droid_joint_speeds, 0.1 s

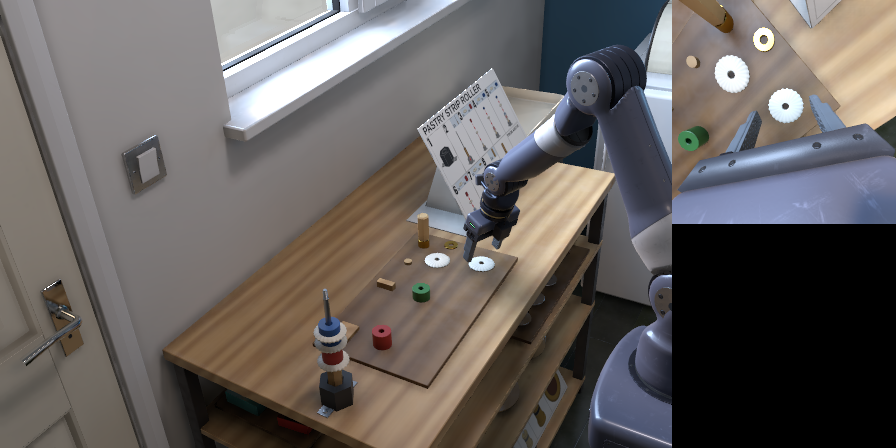R joints 25 42 94 -1 28 2, 514 -209 56, 26 -13 -96, -43 -90 0, 72. Torso joints 482. Base. Camera -26 1044 984, 51 -68 -53, -83 -55 -9

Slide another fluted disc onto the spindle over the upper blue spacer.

[-0.01, 0.25, -0.03, -0.01, -0.22, 0.02, 0.35, 0.001, 0.000, 0.000, 0.00]
